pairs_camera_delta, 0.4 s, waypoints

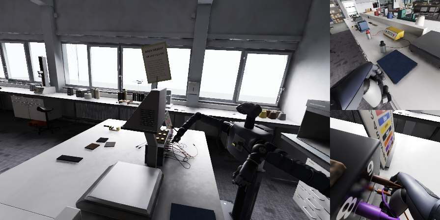R 78 369 1523, -53 84 11, 21 0 98, 1, tips 17 34 106, 18 56 108, 7 45 63, -10 43 56, -22 42 51. L 376 391 763, -44 75 50, 46 -29 84, 7, tips 17 -31 106, 18 -63 108, 6 -43 74, -10 -40 66, -21 -39 60. Base. Camera 761, 7 -97 -25

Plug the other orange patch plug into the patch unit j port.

R: position x=-7 y=+0 z=+2 rotation rx=-0.1 ry=+0.1 rz=-0.1 grip=-1 thumb thumb_x=+4 thumb_y=+23 thumb_z=-14 index index_x=+5 index_y=-20 index_z=-14 middle middle_x=+0 middle_y=+0 middle_z=+1 ring ring_x=-1 ring_y=+0 ring_z=+0 little little_x=+0 little_y=+0 little_z=+1 | L: position x=-1 y=+0 z=+0 thumb thumb_x=+0 thumb_y=+0 thumb_z=+0 index index_x=+0 index_y=+0 index_z=+0 middle middle_x=+0 middle_y=+0 middle_z=+0 ring ring_x=+0 ring_y=+0 ring_z=+0 little little_x=+0 little_y=+0 little_z=+0 | base forward=+0 left=+0 turn_left=+0.0
